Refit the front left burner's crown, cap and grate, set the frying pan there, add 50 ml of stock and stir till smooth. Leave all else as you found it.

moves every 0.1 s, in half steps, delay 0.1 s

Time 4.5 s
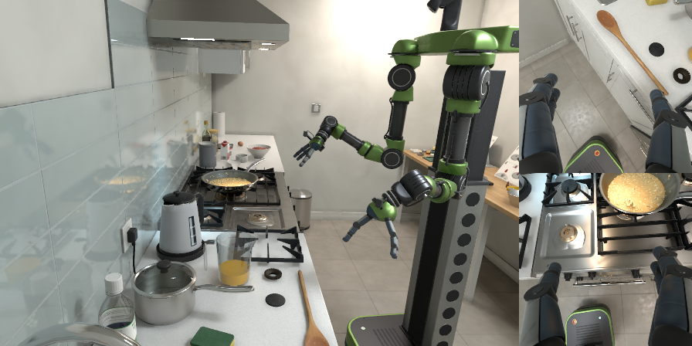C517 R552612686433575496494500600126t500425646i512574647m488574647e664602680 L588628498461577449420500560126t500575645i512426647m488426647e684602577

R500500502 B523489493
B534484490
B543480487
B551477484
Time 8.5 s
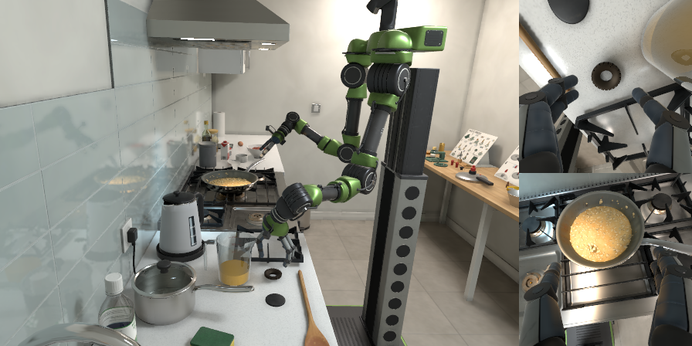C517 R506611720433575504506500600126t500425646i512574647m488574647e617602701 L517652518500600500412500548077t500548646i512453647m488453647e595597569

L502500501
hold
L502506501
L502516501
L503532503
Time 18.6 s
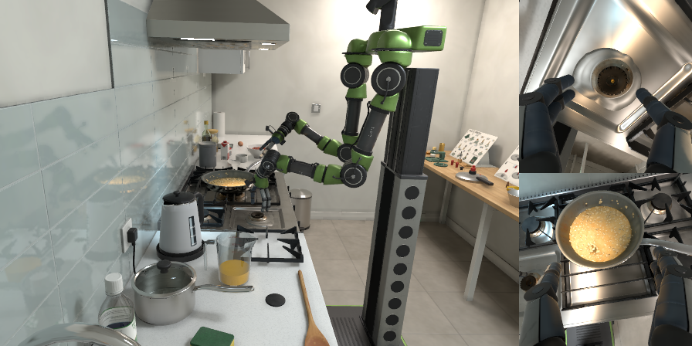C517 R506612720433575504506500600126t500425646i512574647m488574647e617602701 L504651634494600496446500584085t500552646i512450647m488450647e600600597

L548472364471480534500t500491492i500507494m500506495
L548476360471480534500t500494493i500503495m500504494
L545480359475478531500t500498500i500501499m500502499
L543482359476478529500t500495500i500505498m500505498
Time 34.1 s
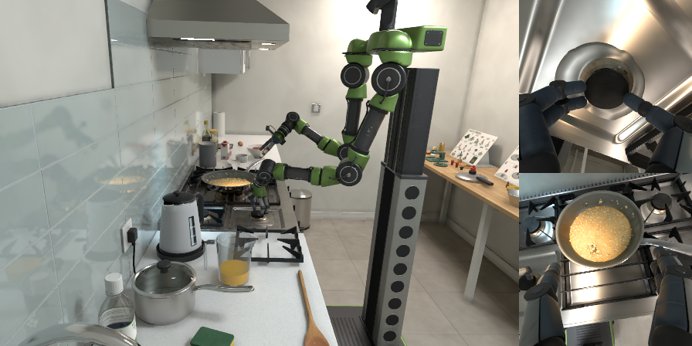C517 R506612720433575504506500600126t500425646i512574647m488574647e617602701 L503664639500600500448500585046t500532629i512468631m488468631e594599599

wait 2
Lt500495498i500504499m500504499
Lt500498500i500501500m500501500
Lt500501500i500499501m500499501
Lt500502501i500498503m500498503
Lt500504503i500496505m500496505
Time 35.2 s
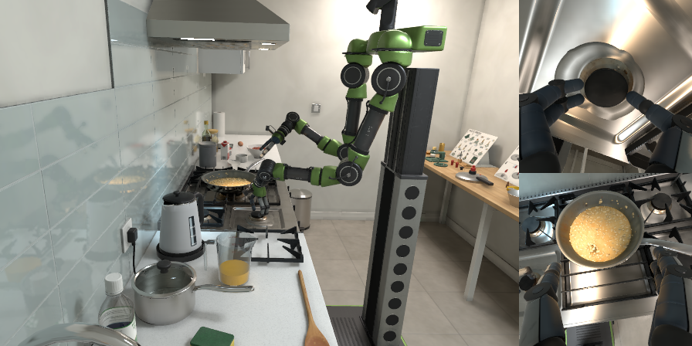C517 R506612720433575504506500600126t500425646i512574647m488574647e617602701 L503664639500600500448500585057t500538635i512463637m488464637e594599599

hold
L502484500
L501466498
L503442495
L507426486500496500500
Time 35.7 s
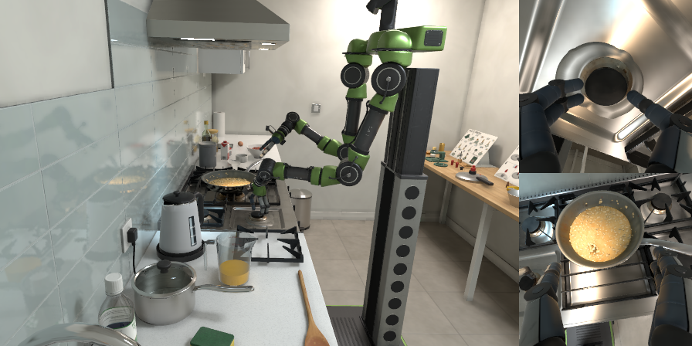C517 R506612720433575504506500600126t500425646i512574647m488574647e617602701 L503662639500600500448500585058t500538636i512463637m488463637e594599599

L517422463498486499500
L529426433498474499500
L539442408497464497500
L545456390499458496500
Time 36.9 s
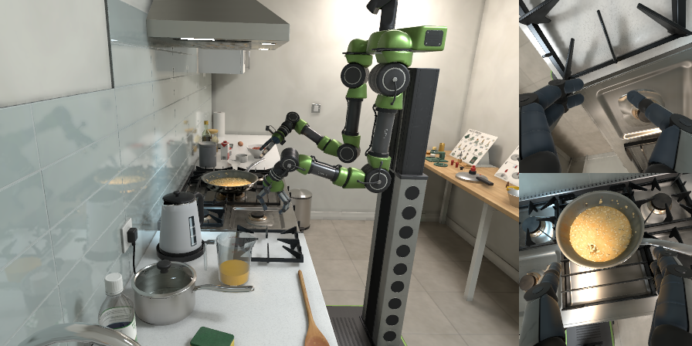C517 R506612720433575504506500600126t500425646i512574647m488574647e617602701 L520643596505600500409505542058t500538637i512463637m488463637e618602591

L551506374497452495500
L551510376495452495500
L545512392497458495500
L536510413497466497500
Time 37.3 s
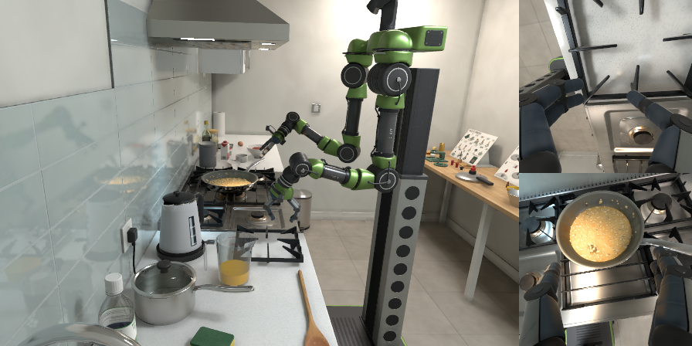C517 R506612720433575504506500600126t500425646i512574647m488574647e617602701 L529645574508600500401507512058t500538637i512463637m488463637e625602593

L525506442498478499500
L515504467498488499500
hold
hold
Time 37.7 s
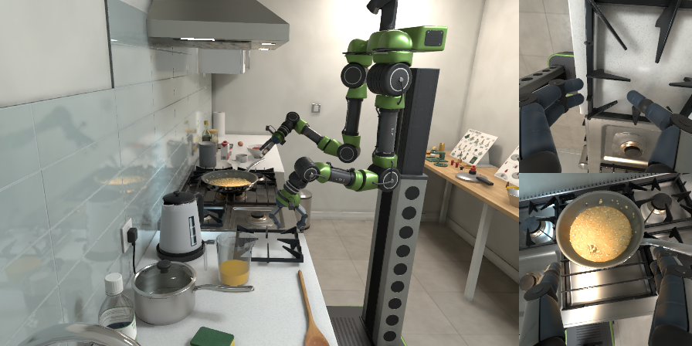C517 R506612720433575504506500600126t500425646i512574647m488574647e617602701 L533646564509600501400509500058t500538637i512463637m488463637e626602594

hold
hold
Lt500502501i500498501m500498501
Lt500510506i500493505m500490506
Lt500524510i500477510m500476510
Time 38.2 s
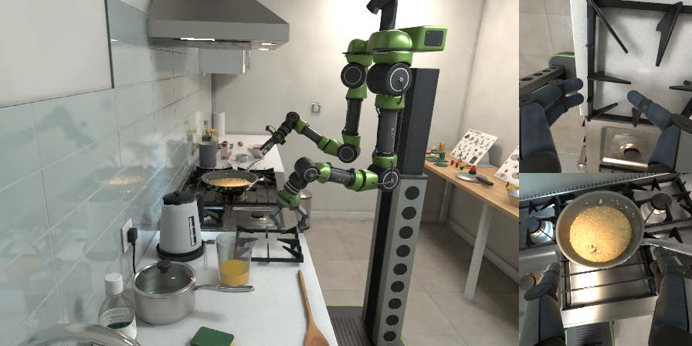C517 R506612720433575504506500600126t500425646i512574647m488574647e617602701 L533646564509600500400509499064t500541638i512461639m488460639e626602594

Lt500529508i500470509m500470508
Lt500524503i500473504m500475503
Lt500513500
Lt500507499i500494499m500494499
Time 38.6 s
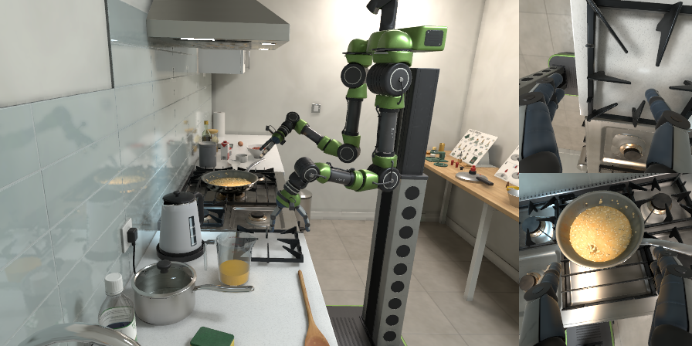C517 R506612720433575504506500600126t500425646i512574647m488574647e617602701 L533646564509600500400509499126t500572646i512428647m488428647e626602594

hold
Lm500499500
L502506500t500491500i500508500m500509500
L502516501t500488500i500512500m500513500
L503532503t500488500i500511500m500512500
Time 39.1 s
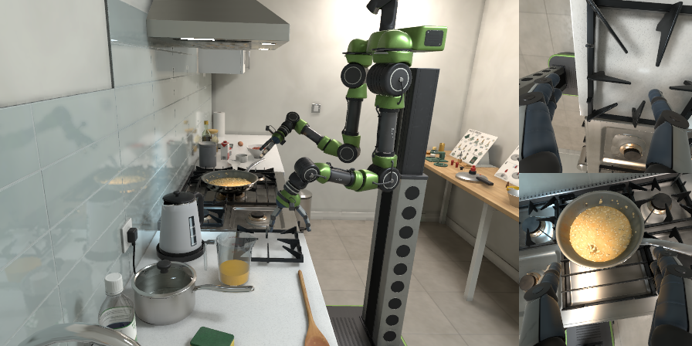C517 R506612720433575504506500600126t500425646i512574647m488574647e617602701 L533646564509600500400509499121t500570646i512431647m488432647e626602594

L503546503t500498500i500500499m500501500
L503554503t500495501i500503501m500504501
L502554501t500500499i500500499m500501500
L502552501t500496500i500504500m500505500
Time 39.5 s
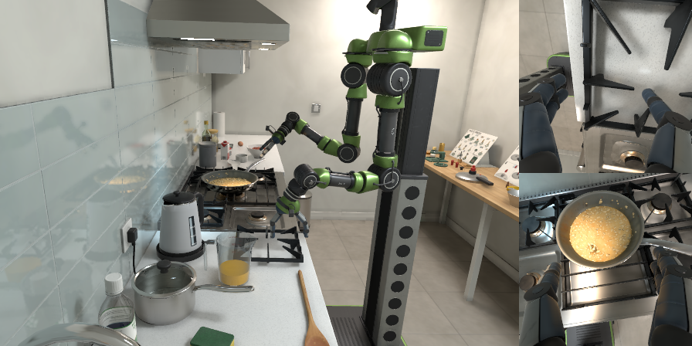C517 R506612720433575504506500600126t500425646i512574647m488574647e617602701 L533654565509600500400509499106t500562646i512438647m488439647e626602594

L502550500t500494501i500505501m500505501
L502546500t500499500i500501500m500499500
L502538500t500496500i500503500m500502500
L502528500t500501499i500500499m500499499
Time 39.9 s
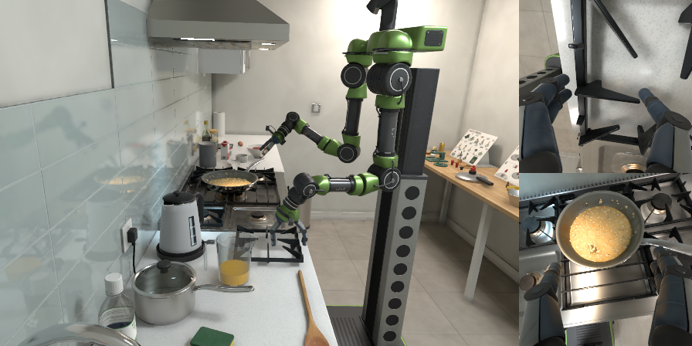C517 R506612720433575504506500600126t500425646i512574647m488574647e617602701 L533662565509600500400509499099t500558646i512441647m488442647e627602594

Lt500498500i500501500m500502500
Lt500502500i500499500m500499500
L502502501m500499500
hold
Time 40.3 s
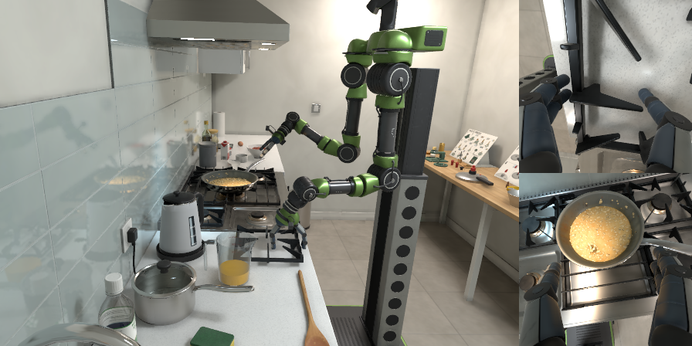C517 R506612720433575504506500600126t500425646i512574647m488574647e617602701 L533665565509600500400509499099t500558646i512442647m488443647e627602594

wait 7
Lt500496500i500504500m500504500
hold
Li500504500m500504500
Lt500496500i500504500m500504500
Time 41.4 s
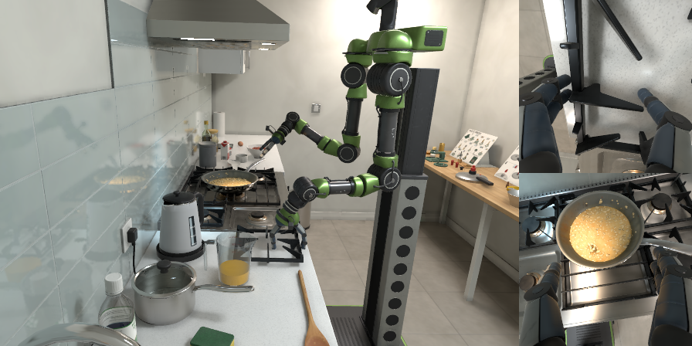C517 R506612720433575504506500600126t500425646i512574647m488574647e617602701 L533665565509600500400509499092t500555646i512445647m488446647e627602594

Li500505500m500504500
Lt500496500m500504500
Lt500496500i500505500m500504500
Li500505500m500504500
Lt500496500i500499500m500499500
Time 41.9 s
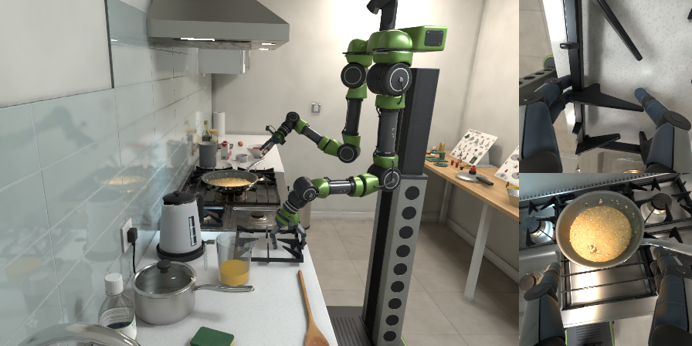C517 R506612720433575504506500600126t500425646i512574647m488574647e617602701 L533665565509600500400509499084t500551646i512450647m488450647e627602594

Lt500496500i500499500m500499500
Lt500496500
Lt500496500
Lt500496500
Lt500496500
Lt500500499
Lt500492499i500508500m500507500
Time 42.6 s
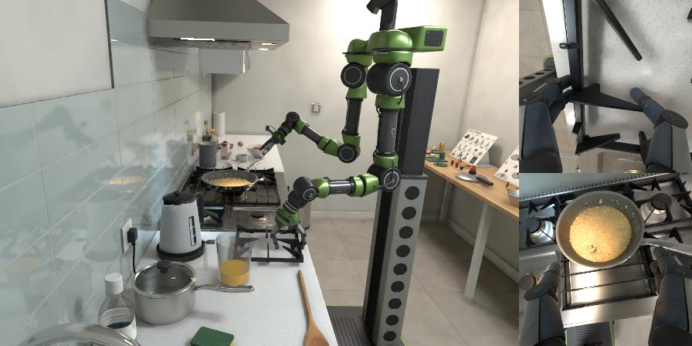C517 R506612720433575504506500600126t500425646i512574647m488574647e617602701 L533665565509600500400509499078t500544646i512449647m488449647e627602594

Lt500483498i500515500m500515500
Lt500477496i500520499m500520499
Li500520499
Lt500479496i500524498m500523498
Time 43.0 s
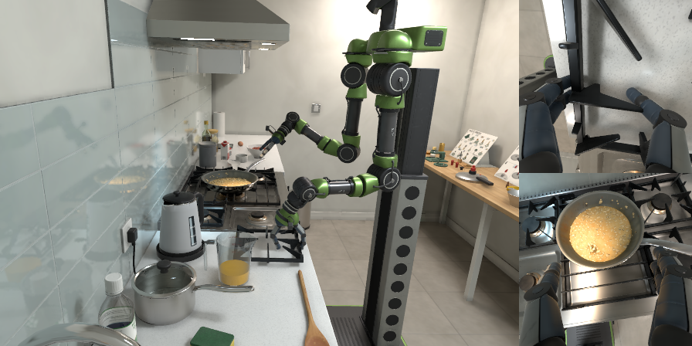C517 R506612720434575504506500600126t500425646i512574647m488574647e617602701 L533665565511599500401511499069t500537644i512451647m488451647e626602594

L502496501499500504500t500481497
Lt500482497m500524498
hold
hold
L502484501500500508500
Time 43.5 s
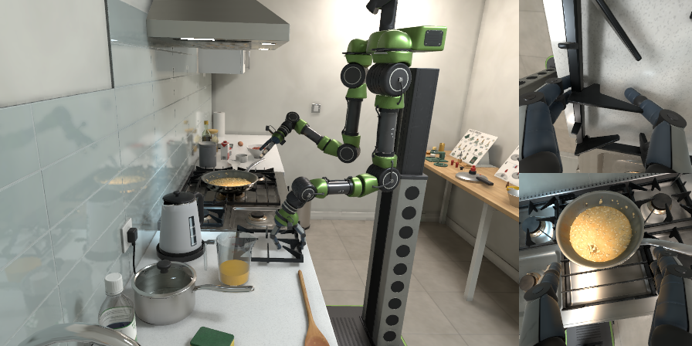C517 R506612720433575504506500600126t500425646i512574647m488574647e617602701 L533665565511599500401511499068t500536644i512451647m488451647e626602594

L504472501
L502452501500500510500
L500432508499502513500
L493420529500512515500t500480496i500522498m500522498
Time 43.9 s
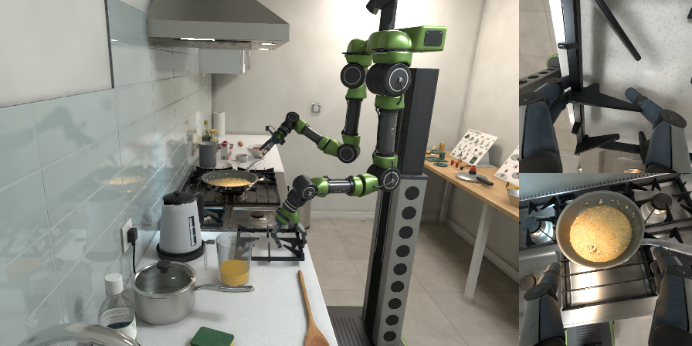C517 R506612719434575504506500600126t500425646i512574647m488574647e617603701 L534663565512599500401512499070t500537644i512450647m488451647e627602594

L491410554500522516500
L485424572500534516500
L480442577501542514500
L478464569501548512500
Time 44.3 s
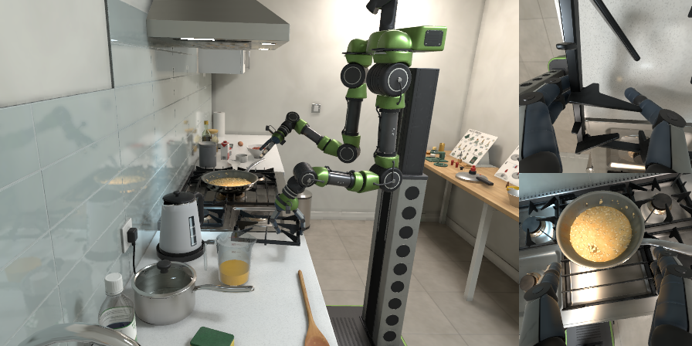C517 R506611720433575504506500600126t500425646i512574647m488574647e617602701 L532651573508600499401508511069t500536644i512450646m488450647e628602594

L475476558502550510500
L475484548502550510500
L475486541504548509500
L477488539504548509500
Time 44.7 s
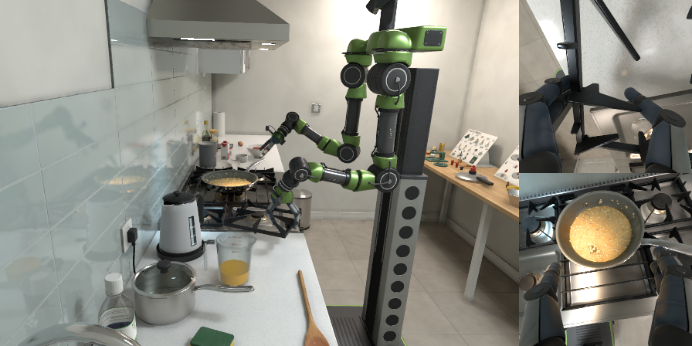C517 R506612720434575504506500600126t500425646i512574647m488574647e617602701 L527649582507600496408508538069t500536644i512449646m488450646e625602593

L476488537504548509500
L476488537504548509500
L474490537506550509500
L473490540506548509500
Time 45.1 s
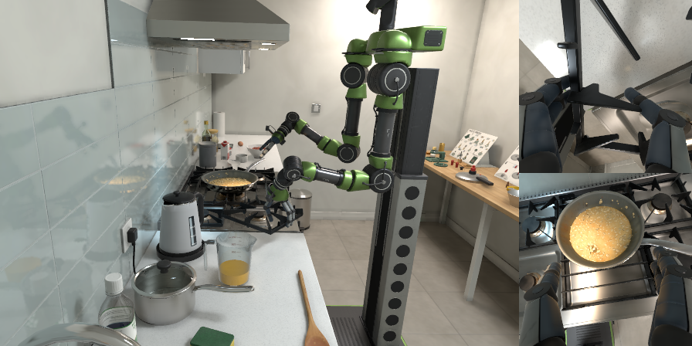C517 R506612720434575504506500600126t500425646i512574647m488574647e617602701 L523649588506600495421508561069t500536644i512449646m488450646e620602592

L469492543506550507500
L468494547506548507500
L467494549508548506500
L466496552508548506500
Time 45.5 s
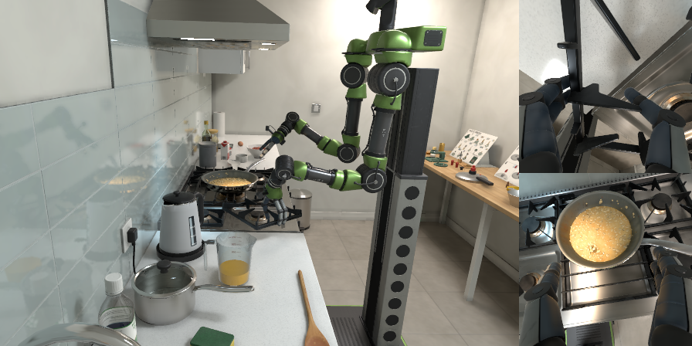C517 R506612720434575504506500600126t500425646i512574647m488574647e617602701 L518650594504600493441508581069t500536644i512449646m488450646e613602591

L464496554508548506500
L464498554510548506500
L463498557509550504500
L462498555509550504500
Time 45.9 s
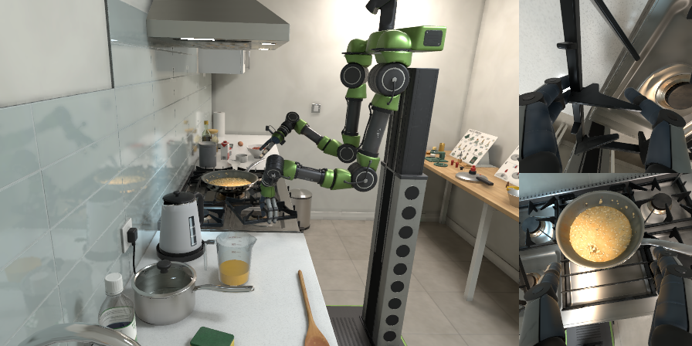C517 R506612720434575504506500600126t500425646i512574647m488574647e617602701 L511652603502600492465508593069t500536644i512449646m488450646e604601591

L462496555509548502500
L468496547509542502500
L475494539509532502500
L486492526511522501500
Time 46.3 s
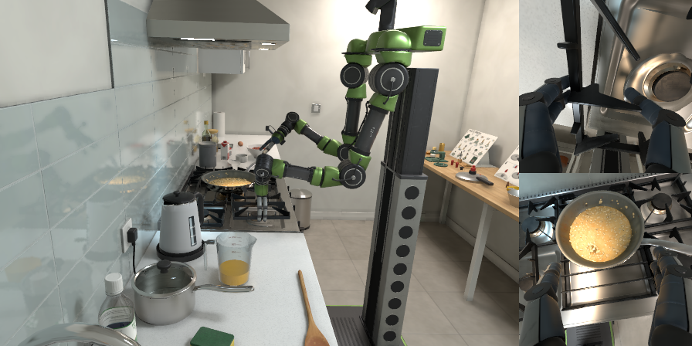C517 R506612720434575504506500600126t500425646i512574647m488574647e617602701 L505653612500600491493509599069t500536644i512449646m488450646e593599593

hold
L500488506
hold
L502488501509500502500
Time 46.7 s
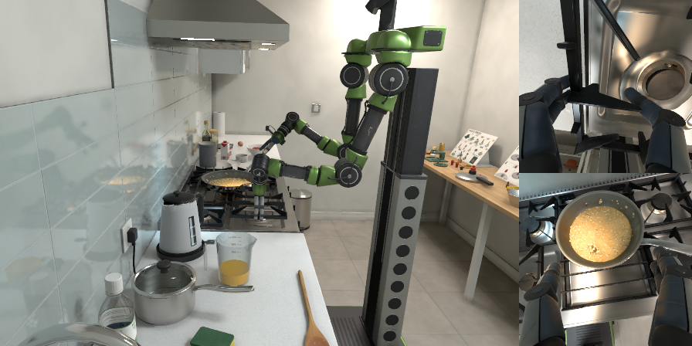C517 R506612720434575504506500600126t500425646i512574647m488574647e617602701 L503653614499600492498508600069t500536644i512449646m488450646e591598594

hold
hold
hold
L502498500508500498500
L502508500507500496500
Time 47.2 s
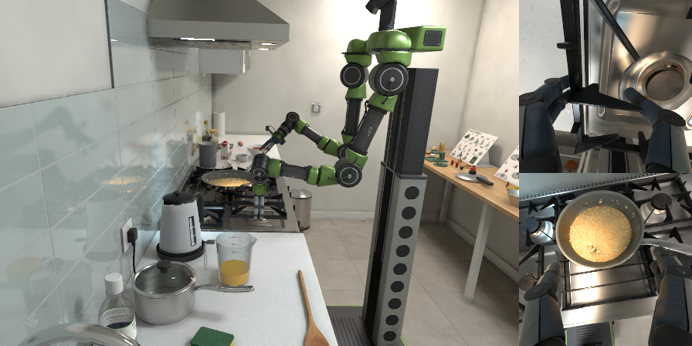C517 R506612720434575504506500600126t500425646i512574647m488574647e617602701 L503654614499600491498509600069t500536644i512449646m488450646e591598594

L502522500507500494500
L502530501505500495500
L502530501503500495500
L502526501
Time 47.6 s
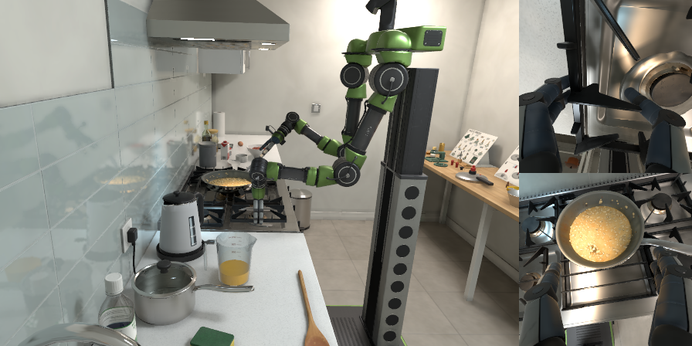C517 R506612720434575504506500600126t500425646i512574647m488574647e617602701 L503659614502599489498511599069t500536644i512449646m488450646e589598594

L502518501504500501500
L502514501504500501500
L504508501505500503500
L502504500
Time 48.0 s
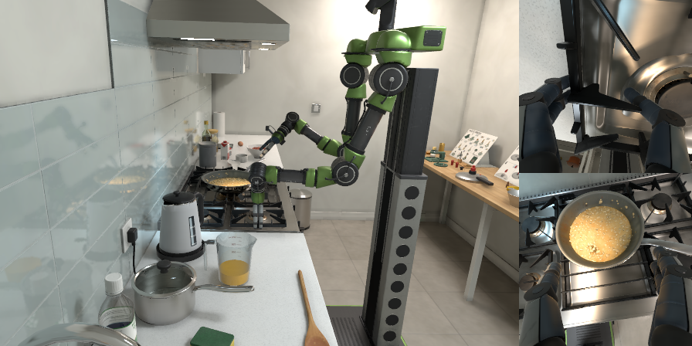C517 R506612720434575504506500600126t500425646i512574647m488574647e617602701 L503664614503599487498513599068t500534644i512450646m488450647e588597595

L504502499504500501500
hold
hold
hold
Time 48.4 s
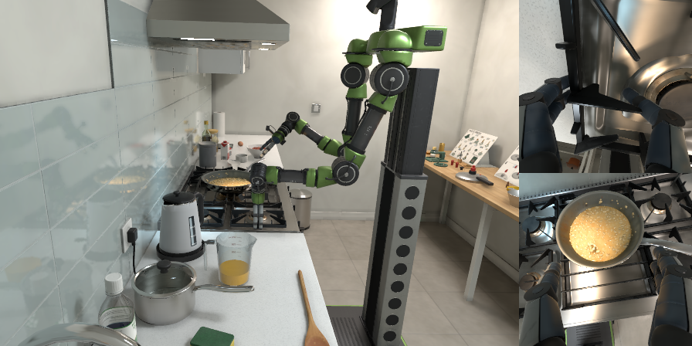C517 R507612720433575504506500600126t500425646i512574647m488574647e617602701 L503664614502599486498514599067t500533643i512449646m488450646e588597595

L503506497511500501500t500488498i500518499m500518499
L505500495517500502500t500496499i500506500m500506500
L504492493530500503500t500501500i500499500m500499500
L504484491540500502500t500502500i500498500m500498500
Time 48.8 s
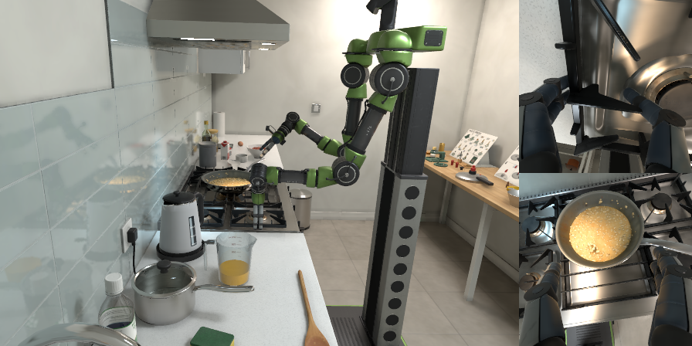C517 R506612720433575504506500600126t500425646i512574647m488574647e617602701 L503664614501599488498512599069t500535643i512448646m488449646e588597594

L503474489548500502500t500501500i500498501m500497501
L502470491550500502500t500501500i500497501m500498501
L502474500540500502500t500514501i500494501m500494501
L502484510527500501500t500515501i500495500m500495500
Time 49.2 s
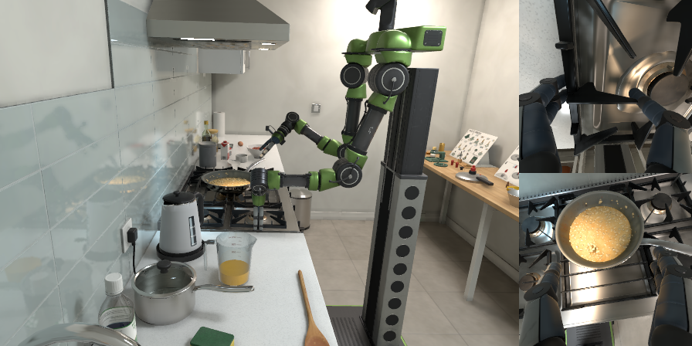C517 R506612720434575504506500600126t500425646i512574647m488574647e617602701 L503662614500599512498489599085t500544644i512441646m488442646e590598591

L502492518516500500500t500514500i500496500m500496500
L502500524t500504500i500499500m500499500
L501504529506500499500t500499500
L503508528i500505501m500505501
